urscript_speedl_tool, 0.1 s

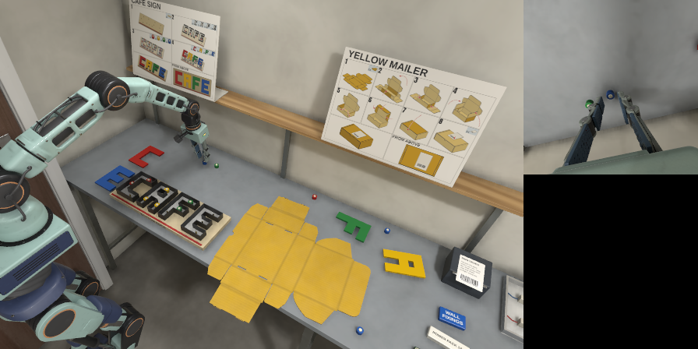R -215 927 1164, 11 98 18, -85 0 52, 33. Base. Camera 1760, 3 66 75, 100 -5 0

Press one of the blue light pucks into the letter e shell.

speedl(in_tool([-0.004, -0.001, 0.003, 0.00, 0.00, 0.00]), a=5)
rq_move(195)
set_base([0.000, 0.000, 0.00])
